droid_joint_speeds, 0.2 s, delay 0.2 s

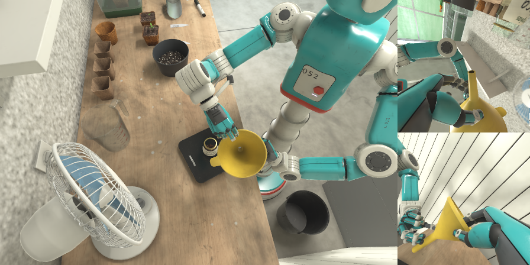R joints 63 30 -21 86 90 -92 -15, 384 -89 253, -13 38 -92, 51 82 27, 0, tips 10 27 82, 15 36 83, 4 36 82, -6 27 37, -14 28 34. L joints 55 26 -93 81 -133 -58 101, 362 -52 168, 77 -46 44, 62 72 -32, 40, tips 10 -6 82, 15 -56 83, 4 -56 83, -6 -27 44, -14 -26 40. Torso joints 437. Camera 621 9 738, -35 -30 -89, -60 80 -3

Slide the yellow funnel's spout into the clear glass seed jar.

[-0.05, 0.02, 0.04, 0.03, 0.02, 0.02, -0.03, 1.00, 0.000, 0.000, 0.000, 0.000, 0.000, 0.000, 0.000, 0.000, 0.000, 0.000, 0.000, 0.000, 0.000, 0.000, 0.000, -0.10, 0.32, 0.02, 0.28, 0.07, -0.20, 0.08, 0.36, 0.000, 0.000, 0.000, 0.000, 0.000, 0.000, 0.000, 0.000, 0.000, 0.000, 0.000, 0.000, 0.000, 0.000, 0.000, 0.000]
